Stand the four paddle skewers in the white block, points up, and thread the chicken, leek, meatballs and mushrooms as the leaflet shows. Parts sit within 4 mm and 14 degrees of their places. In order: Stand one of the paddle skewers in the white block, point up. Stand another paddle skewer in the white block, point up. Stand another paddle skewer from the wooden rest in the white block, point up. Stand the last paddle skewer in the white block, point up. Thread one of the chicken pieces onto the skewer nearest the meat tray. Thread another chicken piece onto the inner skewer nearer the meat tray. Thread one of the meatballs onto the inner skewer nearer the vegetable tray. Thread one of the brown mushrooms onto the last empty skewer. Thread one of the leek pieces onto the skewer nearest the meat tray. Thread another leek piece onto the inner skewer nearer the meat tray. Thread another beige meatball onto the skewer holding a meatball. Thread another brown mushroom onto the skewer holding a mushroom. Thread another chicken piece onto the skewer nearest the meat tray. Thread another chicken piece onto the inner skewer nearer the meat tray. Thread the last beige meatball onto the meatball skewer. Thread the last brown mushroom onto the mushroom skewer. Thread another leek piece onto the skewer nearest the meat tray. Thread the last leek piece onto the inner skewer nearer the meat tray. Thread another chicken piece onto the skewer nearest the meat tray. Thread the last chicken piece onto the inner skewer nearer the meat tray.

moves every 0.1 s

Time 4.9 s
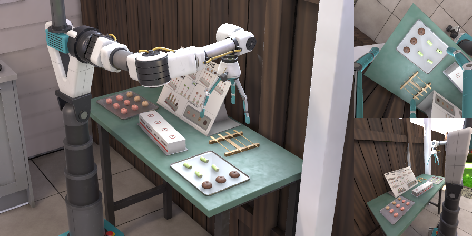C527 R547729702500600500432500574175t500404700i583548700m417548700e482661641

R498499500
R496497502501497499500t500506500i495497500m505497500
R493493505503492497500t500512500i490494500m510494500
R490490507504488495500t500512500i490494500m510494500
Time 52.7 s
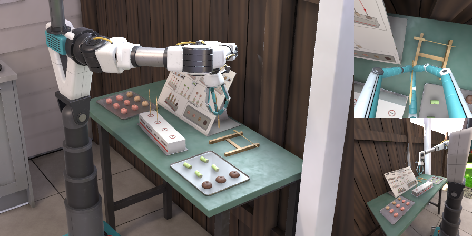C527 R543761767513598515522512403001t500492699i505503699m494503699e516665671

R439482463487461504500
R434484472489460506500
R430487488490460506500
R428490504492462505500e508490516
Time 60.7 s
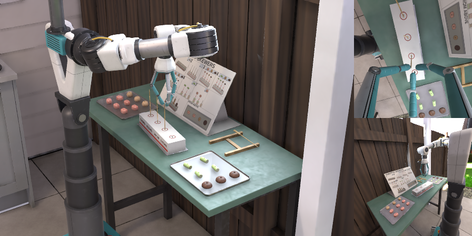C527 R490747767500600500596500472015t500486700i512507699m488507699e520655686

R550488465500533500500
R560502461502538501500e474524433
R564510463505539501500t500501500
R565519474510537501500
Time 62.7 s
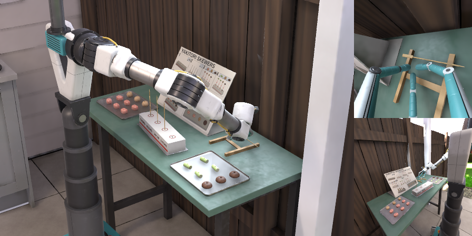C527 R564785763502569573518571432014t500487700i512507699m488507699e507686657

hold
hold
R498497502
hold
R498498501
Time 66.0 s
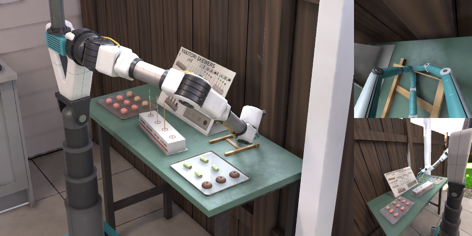C527 R572791767503569573518571432003t500493699i507504699m492505699e512690665

R498498500
R497498500m501499500
hold
R497496501
R495491502
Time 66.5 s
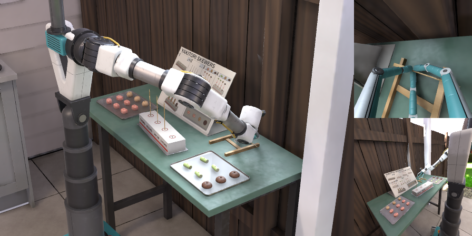C527 R572791767503569573518571432003t500493699i507504699m492505700e512690665

R492484503t500499500i500501500
R488480505
R486477508t500501500m500500499
R485478511t500501500m500500499
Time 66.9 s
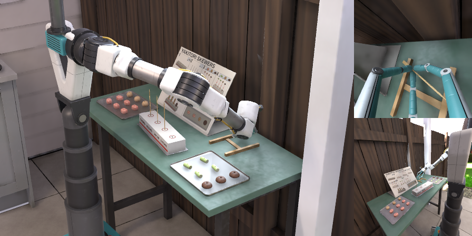C527 R569785769503569573518571432003t500492699i507504699m493504699e511687662

R486480512i499499500m501500500
R490486509m501499500
R494493504
hold
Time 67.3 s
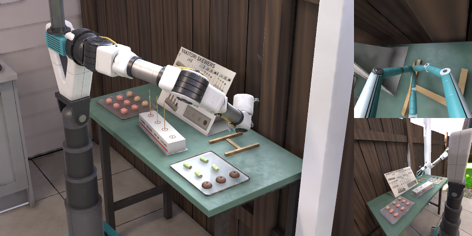C527 R565780772503569573518571432002t500493699i507504699m493504699e510684661

Rt500501500
hold
hold
Rt500501500
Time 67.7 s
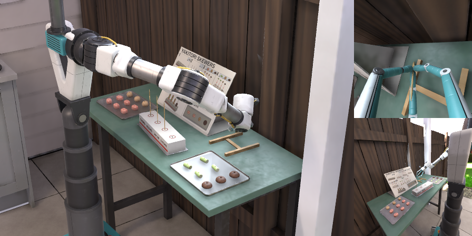C527 R565780772503569573518571432002t500493699i507504699m493504699e510685661

Rm501499500
hold
Ri499499499
Rt500502499
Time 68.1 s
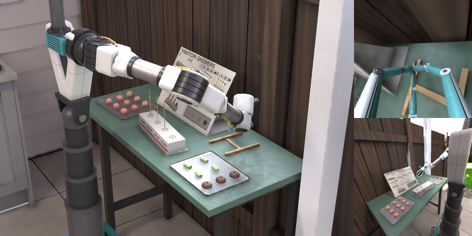C527 R565780772503569573518571432002t500494699i507504699m493504699e510685661

R497497501499500500500i498499499m502499499
R493489503494503498500m503499499
R488480506489506495500
R485474509486508493500e502474500
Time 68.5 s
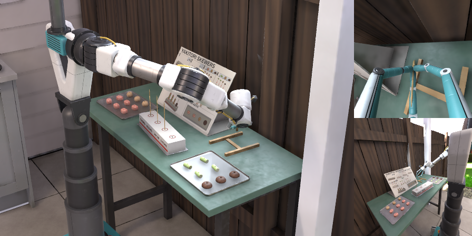C527 R564778773507573568517567427001t500494699i506504699m494504699e510681661

R484476510485509492500
R485479510484509492500e508468514
R483479509481509491500e511466521
R480478507477508489500e513469528
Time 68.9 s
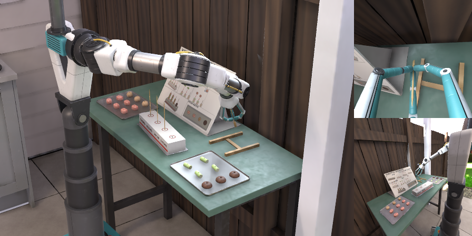C527 R559771775521583552515550415001t500494699i506504699m494504699e513669665

R476476501474501487500t500501500e511476525
R469476491472490488500m502498499e506490514
R462478481472478492500e500503499
R459481473475469497500e494509487
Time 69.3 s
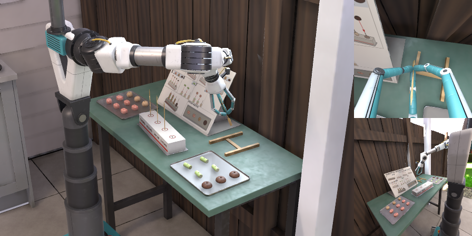C527 R552764773531590530524523406001t500494699i506504699m494503699e515664670

R459484469478463501500m503499499
R459486469480461504500
R458486471482460506500e490507481
R458487473483460506500e492508486
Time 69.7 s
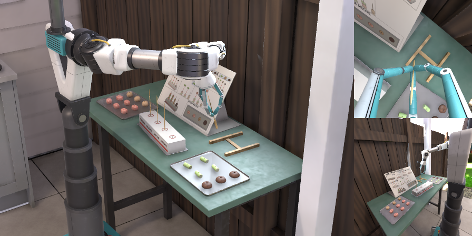C527 R535758760519597515568498427001t500494699i506504699m494504699e512666664

R457488476485459507500e493507487
R457489479487459506500e494502490
R457491484490459506500
R456492488492458505500
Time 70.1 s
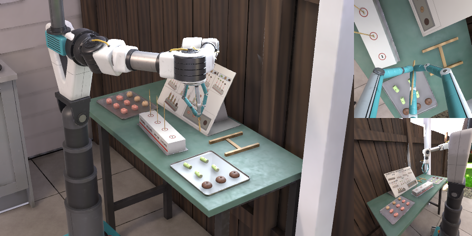C527 R521755752508599506593495464001t500494699i506504699m494504699e510667660

R455494493493457505500
R455496498495457504500
R456498503496458503500
R458501506498461502500e507494513
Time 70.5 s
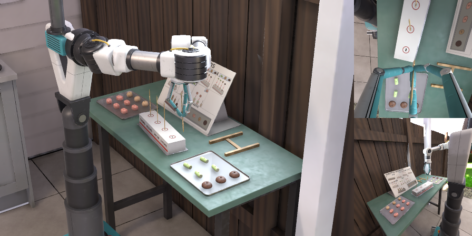C527 R505753749501600501598499517001t500494699i506504699m494504699e511666663

R465506507499469501500
R477514506500480501500
R488515503500490501500
R495510501
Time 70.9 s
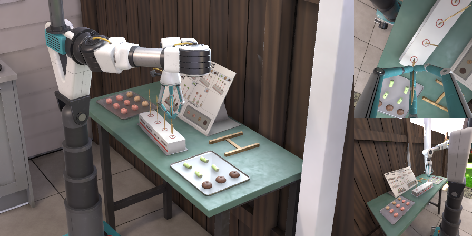C527 R494758751500600500586500551001t500494699i507504699m494503699e515665668

hold
hold
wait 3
R499499500
hold
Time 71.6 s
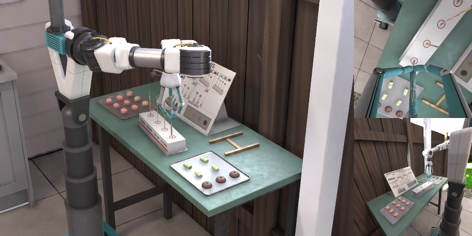C527 R494759751499600500586501552001t500494699i507504699m494503699e515665668

Ri497499500
hold
hold
R499500501500506499500
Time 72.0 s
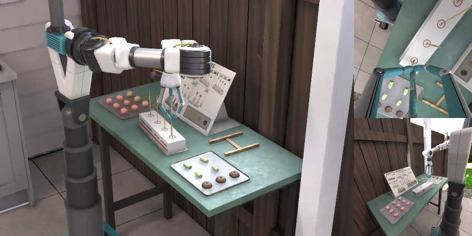C527 R494759751499600500586501551001t500494699i506504700m494503699e515665668

R500501501500511499500
R500503501500511500500
R500504501500507500500
R499503501
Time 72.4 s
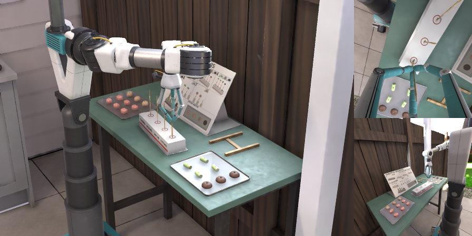C527 R495760752500600500591501541001t500494699i506504700m494503699e515666669

R499501501
hold
hold
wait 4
R498498502500495500500i497499499
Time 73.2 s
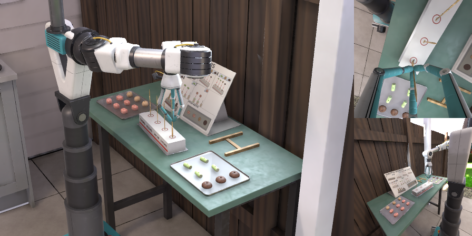C527 R495760752500600500591500541001t500494699i506504700m494503699e515666669

R499498504500491500500
R499498504500492500500
hold
hold
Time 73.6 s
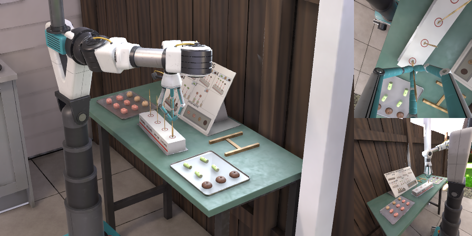C527 R495760753499600500587501549001t500494699i506504700m494503699e516666670

hold
R498499500
R498500500
R498501500
R498502500
